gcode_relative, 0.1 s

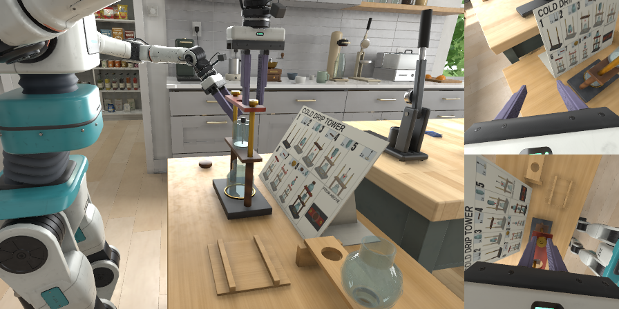R 512 -136 326, 0 0 -100, -100 -1 0, 27. L 581 194 212, 54 -30 -79, -49 -87 0, 80. Base. Camera 245 -810 448, 29 89 -35, 95 -30 3

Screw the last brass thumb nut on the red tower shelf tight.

T1 G91 G1 X0.0 Y0.0 Z0.0 A0.0 B0.0 C0.0 S41.5
